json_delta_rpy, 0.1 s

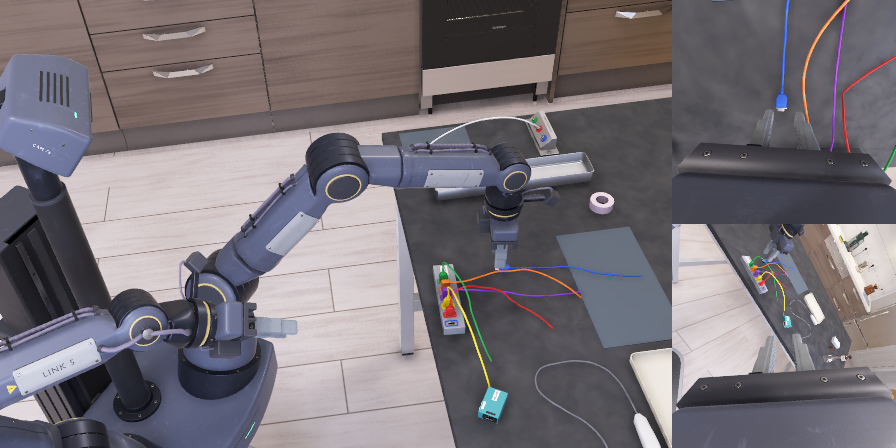R 303 59 269, 56 64 -52, 71 -5 70, 22. L 476 537 47, 1 0 -100, 43 -90 0, 29. Camera 790 -529 1204, -39 61 -69, 88 48 -7

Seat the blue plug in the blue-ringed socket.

{}
